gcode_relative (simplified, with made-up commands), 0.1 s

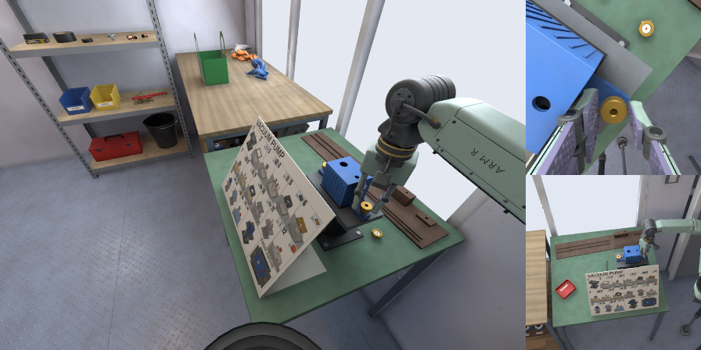R 573 -245 199, 0 0 -100, -56 -83 0, 30. Base. Head 0 42. Camera 240 0 585, 74 0 -67, 0 -100 0

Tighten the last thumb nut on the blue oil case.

G91 G1 X0.0 Y0.0 Z0.0 A0.0 B0.0 C0.4 S0.1
